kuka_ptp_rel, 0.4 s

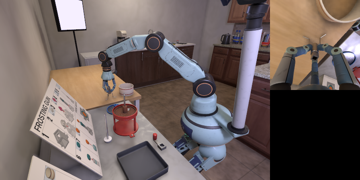R joints 30 36 68 5 68 -138, 512 -294 64, -1 0 -100, -28 96 0, 16, tips 0 -17 146, 14 8 146, -14 7 146. Torso joints 190. Base. Camera 492 681 498, -16 -89 -42, -98 18 -2

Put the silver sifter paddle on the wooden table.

PTP_REL {A1 0.00, A2 -0.03, A3 0.05, A4 0.00, A5 -0.02, A6 0.00}
GRIP(14.9)
SET_thumb({thumb_x 0.0, thumb_y -13.3, thumb_z 5.2})
SET_index({index_x 16.9, index_y 9.2, index_z 9.2})
SET_middle({middle_x -16.8, middle_y 9.5, middle_z 9.9})
